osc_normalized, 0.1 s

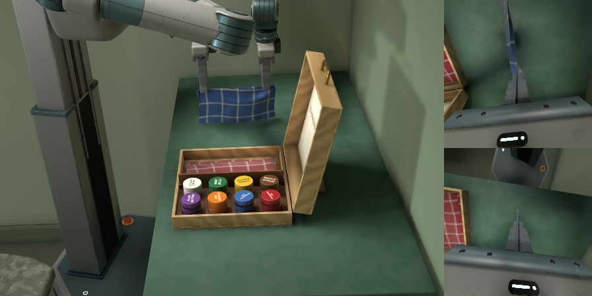R 316 98 937, 0 0 -100, -22 97 0, 2. L 507 141 937, -2 13 -99, -23 97 13, 2. Base. Camera 811 -1515 1751, -23 82 -52, 97 24 -5

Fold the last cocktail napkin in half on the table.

[-0.011, -0.007, -0.012, 0.000, 0.000, 0.000, 0.99, -0.014, -0.009, -0.008, 0.000, 0.000, 0.000, 0.98, 0.000, 0.000, 0.000]
